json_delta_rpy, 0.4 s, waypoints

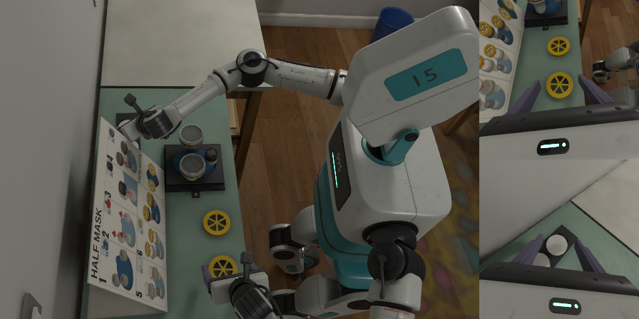R 700 -275 904, 44 -55 -71, -72 -69 9, 82. L 382 166 896, 16 -61 -78, -97 -26 0, 98. Camera 480 572 1975, -10 -57 -82, -99 -2 13

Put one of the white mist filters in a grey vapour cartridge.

{"right": {"position": {"x": 6.2, "y": -5.1, "z": -22.3}, "rotation": {"roll": -0.7, "pitch": -0.1, "yaw": 0.6}}, "left": {"position": {"x": 0.0, "y": 0.0, "z": -0.1}}}
